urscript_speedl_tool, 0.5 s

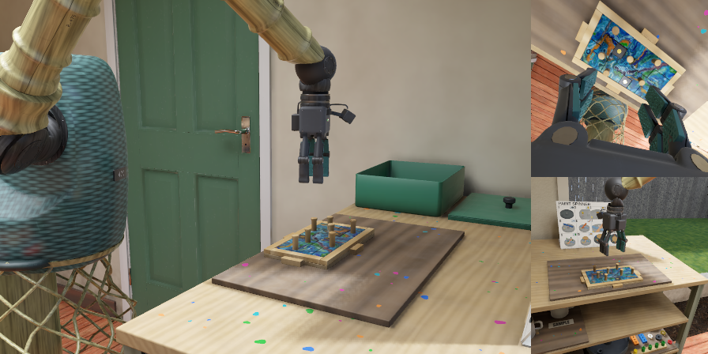R 106 200 1116, 0 100 0, -26 0 -97, 72. Base. Camera 370, 0 18 98, 100 1 0

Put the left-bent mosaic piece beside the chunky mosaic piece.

halt
